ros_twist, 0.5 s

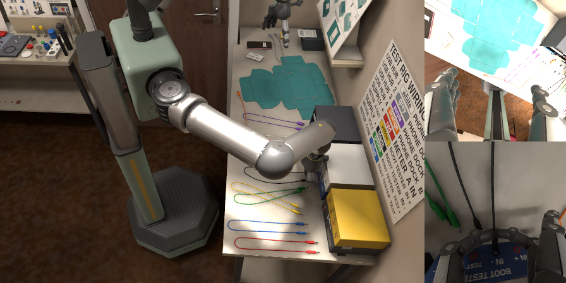R 526 -411 838, 9 10 -99, 39 91 13, 0, tips 0 -10 129, 23 91 138, 0 7 131, -23 91 138. L 603 66 1161, 0 0 -100, 0 -100 0, 126, tips 0 76 145, 23 -74 147, 0 -74 147, -23 -74 147. Base. Camera -42 -901 1891, 21 58 -79, 93 -36 -2

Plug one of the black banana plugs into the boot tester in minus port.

right_twist: {linear: {x: 0.028, y: -0.015, z: 0.007}, angular: {x: -0.01, y: -0.03, z: 0.00}}
right_gripper: {position: 0.000}
right_thumb: {thumb_x: 0.000, thumb_y: 0.000, thumb_z: 0.000}
right_index: {index_x: 0.000, index_y: -0.002, index_z: 0.002}
right_middle: {middle_x: 0.000, middle_y: -0.003, middle_z: -0.002}
right_ring: {ring_x: 0.000, ring_y: -0.006, ring_z: 0.002}
left_twist: {linear: {x: -0.001, y: 0.000, z: 0.000}, angular: {x: 0.00, y: 0.00, z: 0.00}}
left_gripper: {position: 0.126}
left_thumb: {thumb_x: 0.000, thumb_y: 0.000, thumb_z: 0.000}
left_index: {index_x: 0.000, index_y: 0.000, index_z: 0.000}
left_middle: {middle_x: 0.000, middle_y: 0.000, middle_z: 0.000}
left_ring: {ring_x: 0.000, ring_y: 0.000, ring_z: 0.000}
cmd_vel: {linear: {x: 0.000, y: 0.000}, angular: {z: 0.000}}
